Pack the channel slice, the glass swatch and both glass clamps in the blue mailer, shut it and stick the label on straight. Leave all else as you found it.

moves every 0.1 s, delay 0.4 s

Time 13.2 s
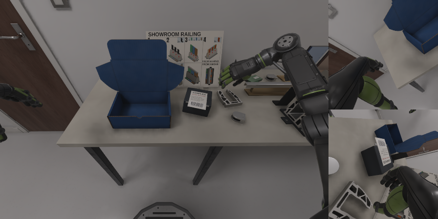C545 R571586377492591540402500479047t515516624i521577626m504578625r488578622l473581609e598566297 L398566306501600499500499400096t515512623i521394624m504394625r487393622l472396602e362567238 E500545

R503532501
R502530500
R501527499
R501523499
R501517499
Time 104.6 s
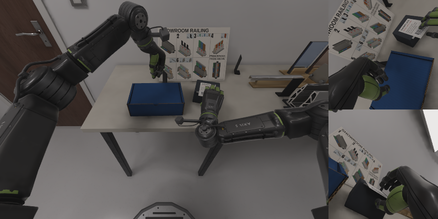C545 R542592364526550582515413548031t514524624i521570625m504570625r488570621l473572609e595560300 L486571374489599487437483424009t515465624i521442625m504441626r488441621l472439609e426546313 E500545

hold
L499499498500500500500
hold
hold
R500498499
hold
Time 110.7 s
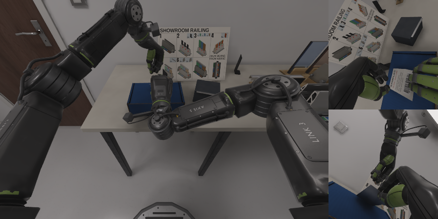C545 R487576362498550587499413550000t515541624i521552625m504551626r487547621l473549609e562552313 L484569378488599489429484432009t515465624i521442625m504441626r488441621l472439609e429545313 E500545

R501501497 L513506497500507500500
R501502497 L510510497500510500500
R501503497 L502512499500511500500
R500506496500499500500 L499513499500511500500
R500508495 L499513499500511500500
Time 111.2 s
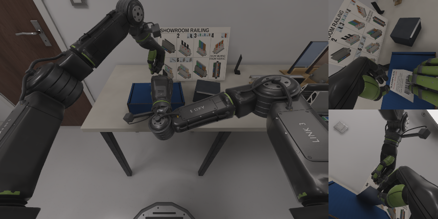C545 R487576362498550587499413550000t515541624i522551625m504551626r488546621l473549609e563553314 L487571378488599490425484436009t515465624i521442625m504441626r488441621l472439609e431546313 E500545

R500508495e497503501 L500513499500510500500
R500507495 L500514499500509500500
R500507497 L500513499500508500500
R500507498 L499512499500507500500
R500505498 L500512499
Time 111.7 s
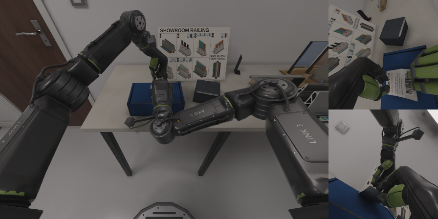C545 R488580360498550587498413550000t515541624i522551625m504551626r488546621l473549609e562555314 L487578378486599492414484452009t515465624i521442625m504441626r488441621l472439609e432550314 E500545

R500504498 L500511499
R500502499 L500508499e498503500
R500501499 L500507499e498501500
L500506499
L500505499
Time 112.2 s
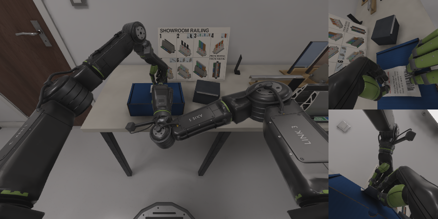C545 R487584359497550587498413550000t515541624i522551625m504551626r488546621l473549609e562557314 L487586378486599494409484461009t515465624i521442625m504441626r488441621l472439609e432554314 E500545

L499502499
L499501499
Li500499501
hold
hold
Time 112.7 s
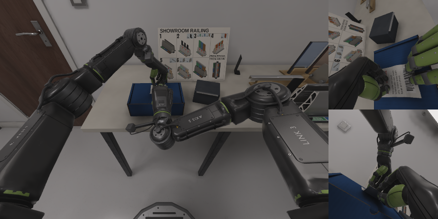C545 R487585359497550587498413550000t515541624i522551625m504551626r488547621l473549609e561558314 L487589378486599494409485461008t515465624i521442625m504442625r488441621l472439609e431555314 E500545

Rt501514495r500499499 L499502499500501501500
L499503499
hold
Li500498501
hold
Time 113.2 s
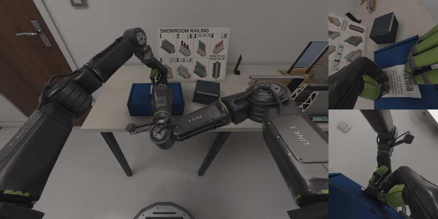C545 R487585359497550587498413550000t515541624i522551625m504551626r488547621l473549609e561558314 L487589378486599494409485461008t515465624i521443625m504442625r488441621l472439609e431555314 E500545

Li500497501
Rt501511496i498492496m501496498
R500498501t500504499i499497499m500499499 L499504496
R500497502t500499500i500501500m500501500r500501500l500501500 L499504494i501496501
R500496503t500497500i501503500m500503500r500503500l500504500 L499504491
R500495503t500495500i501506500m500505500r500505500l500505500 L499504488
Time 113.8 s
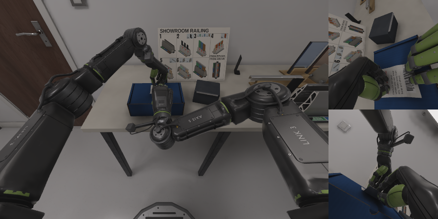C545 R487585359497550587498413550000t516540624i522551625m504551626r488547620l473549609e561558314 L488589378486599494409485462008t515465624i521443625m504442625r488441621l472439609e431555314 E500545

R500495503t500487500i500514500m500512500r500512501l500516500 L500504487
R500495502t499487500i499511500r500509500 L500504486i501495501
R500497499t499488500r500510501l500509500 L500504488
R501498497t499492500i499501500r500508501l500504500 L500504492
R501499496
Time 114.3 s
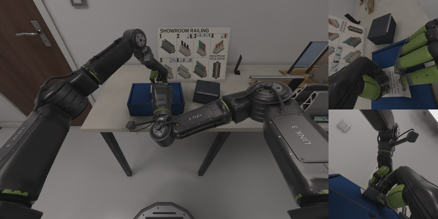C545 R488583361498550587498413550008t516534624i523558625m504558626r488553621l472556609e562557314 L487588374486599495409485461008t515465624i521443625m504442626r488441621l472439609e427557313 E500545

R501499496t499500499 Li500495501
R500498495t499503499
R500498495t498504499 Li500495502
Rt498506499
R500498496t499507500
